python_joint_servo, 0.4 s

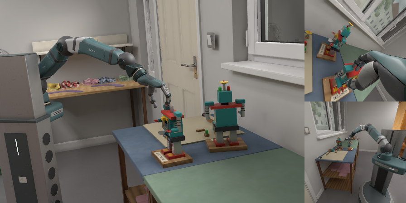R joints 105 48 61 25 1, -123 -747 220, -4 -16 -99, -26 -95 17, 41, tips 15 19 124, 25 76 125, 7 75 126. Torso joints 556. Base. Camera -1484 -1189 557, 92 32 -22, 31 -95 -8
arm.servo_j([1.831, 0.829, 1.062, 0.438, 0.012])
arm.gripper.move(0.041)
arm.move_thumb(0.015, 0.019, 0.124)
arm.move_index(0.025, 0.076, 0.125)
arm.move_middle(0.007, 0.075, 0.126)
torso.move(0.556)
base.move(0.000, 0.000, 0.000)

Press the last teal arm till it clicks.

arm.servo_j([1.832, 0.848, 1.039, 0.469, -0.003])
arm.gripper.move(0.039)
arm.move_index(0.023, 0.072, 0.126)
arm.move_middle(0.007, 0.075, 0.125)
torso.move(0.555)
